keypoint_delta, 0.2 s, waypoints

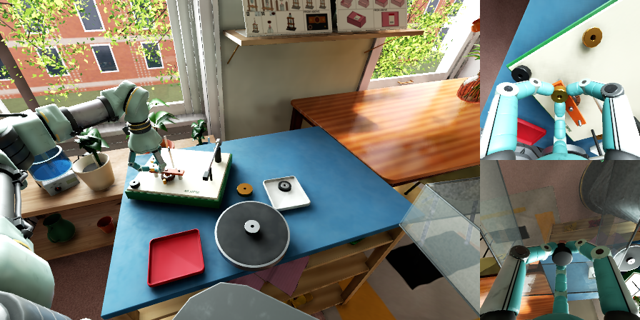R 455 231 119, 0 100 0, -91 0 41, 15, tips 0 -13 144, 14 10 144, -13 10 145. L -283 454 530, 0 100 0, 10 0 99, 22, tips 0 19 133, 17 -9 133, -16 -10 133. Base. Head 24 38. Camera 533, 0 62 79, 100 0 0

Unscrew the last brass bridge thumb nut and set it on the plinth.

R500498500524500489475500511t503528480i453476437m546477447 L500500500481500479517500521t500493495i489506492m510506493 B500500500
